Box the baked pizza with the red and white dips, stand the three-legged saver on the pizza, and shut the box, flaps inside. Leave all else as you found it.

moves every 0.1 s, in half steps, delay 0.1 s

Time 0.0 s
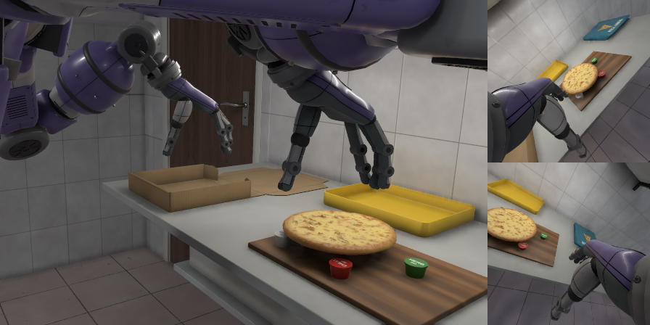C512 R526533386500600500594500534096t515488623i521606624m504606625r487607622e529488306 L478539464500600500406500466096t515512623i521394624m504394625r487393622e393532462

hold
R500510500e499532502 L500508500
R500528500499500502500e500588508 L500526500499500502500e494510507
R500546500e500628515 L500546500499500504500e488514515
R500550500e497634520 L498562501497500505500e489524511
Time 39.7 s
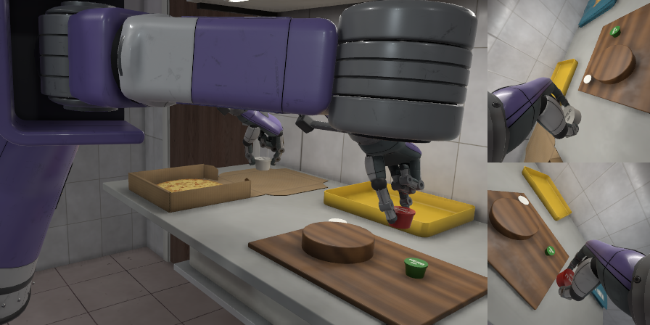C512 R560552417522595478571500571021t515522624i515571626m507545562r490543556e527500334 L512552508497595531400500492021t515478624i515429625m506455563r489457556e429499537

hold
hold
B500502501
B499506502
B499509502
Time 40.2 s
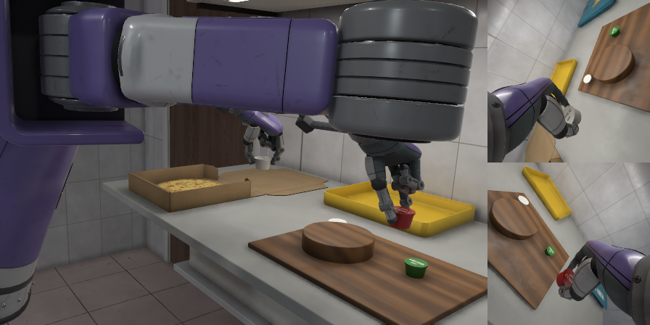C512 R560552417522595478570500571021t515522624i515571626m507545562r490543556e527500336 L512552509497595531400500491021t515478624i515429625m506455563r489457556e429499538

B498511502
B498514503
R500500500 B497517505
L499500502 B497520505
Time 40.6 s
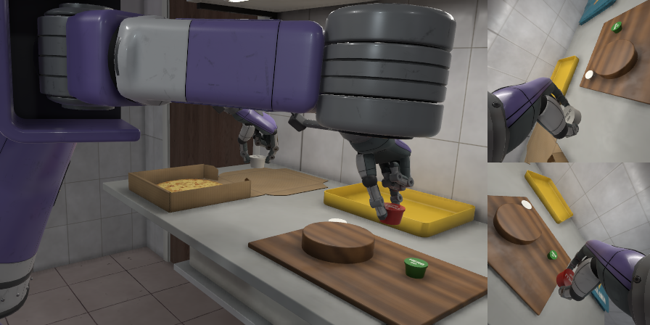C512 R557552423522595479570500572021t515522624i515571626m507545562r490543556e524500342 L508552514497595531400500490021t515478624i515429625m506455563r489457556e424499543

B496523506
B496525506
B496527507
B496529507
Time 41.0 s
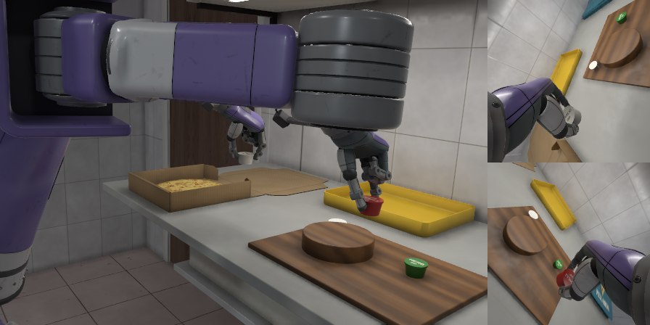C512 R551552434522595479568500573021t515522624i515571626m507545562r490543556e519500353 L500552524496595531401500489021t515478624i515429625m506455563r489457556e415499552

B495530508
B495532508
B494534509
B494536509
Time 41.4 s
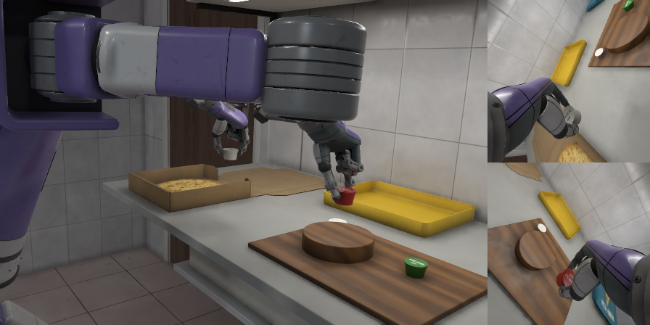C512 R543552449523595479567500575021t515522624i515571626m507545562r490543556e512500367 L490552537495595531401500486021t515478624i515429625m506455563r489457556e404499564

B494536509
B494537509
B494539510
B494539510
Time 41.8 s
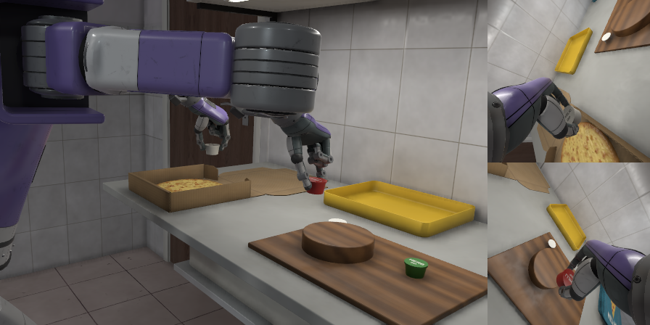C512 R532552466523595480565500576021t515522624i515571626m507545562r490543556e504500383 L477552553494595531401500483021t515478624i515429625m506455563r489457556e390499577

B494539510
B494540510
B494540510
B494539510
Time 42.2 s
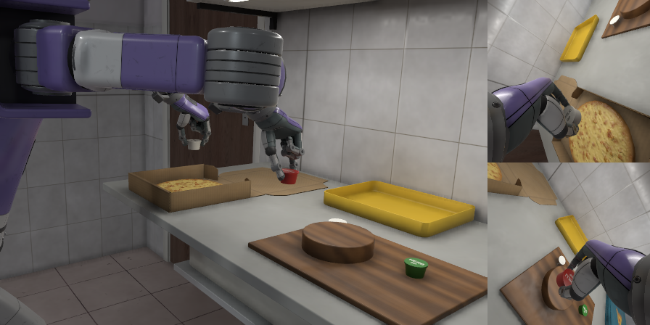C512 R520552484524595481562500578021t515522624i515571626m507545562r490543556e495500400 L462552569494595531402500480021t515478624i515429625m506455563r489457556e375499590

B493538510
B494537510
B494536509
B494534508
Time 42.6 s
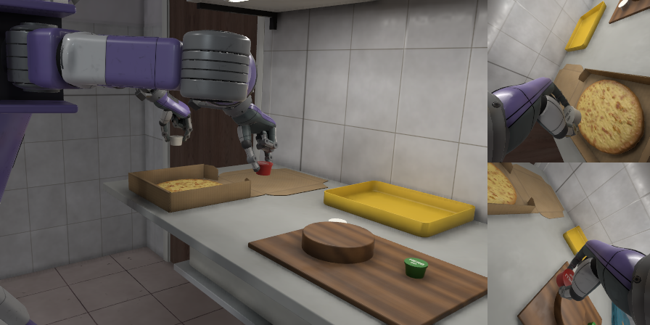C512 R508552501525595482560500580021t515522624i515571626m507545562r490543556e486500416 L448552584493595530403500477021t515478624i515429625m506455563r489457556e360499603

B495533508
B495533509
B495530508
B495529507
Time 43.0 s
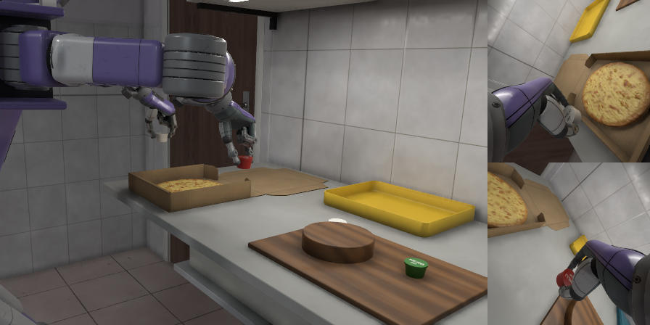C512 R498552515525595482558500582021t515522624i515571626m507545562r490543556e478500430 L435552597492595530403500475021t515478624i515429625m506455563r489457556e347499613

B496526507
B497524506
B497522505
B497519505
